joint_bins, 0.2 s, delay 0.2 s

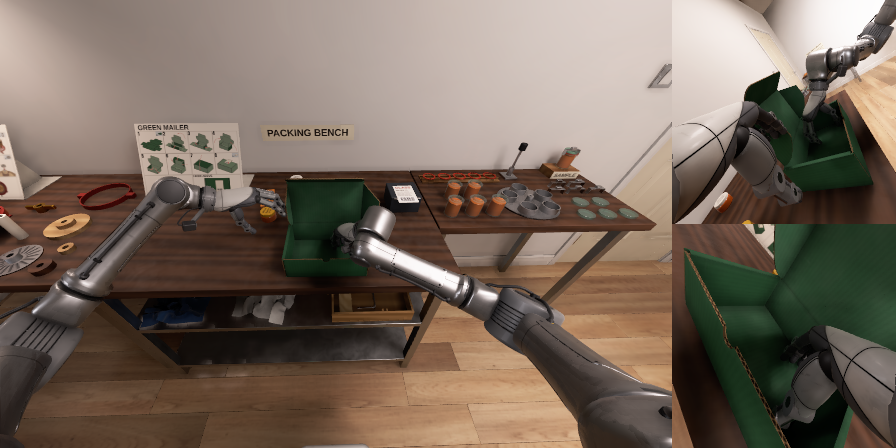R joints 43 29 -52 102 30 -70 36, 660 -42 798, 1 1 -100, 86 50 1, 80, tips 11 3 134, 25 96 136, 6 103 135, -12 102 132. L joints 36 47 -19 103 95 -60 -34, 665 182 938, 16 -43 -89, -32 83 -46, 86, tips 10 0 134, 25 -102 136, 7 -103 135, -12 -102 131. Torso joints 680. Base. Camera 136 -1 1387, 75 -2 -66, -3 -100 0

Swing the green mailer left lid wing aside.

128 128 128 128 128 128 128 204 128 128 128 128 128 128 128 128 128 128 128 128 129 131 134 115 138 120 114 210 128 128 128 128 128 128 127 129 128 128 128 128 128 128 128 128
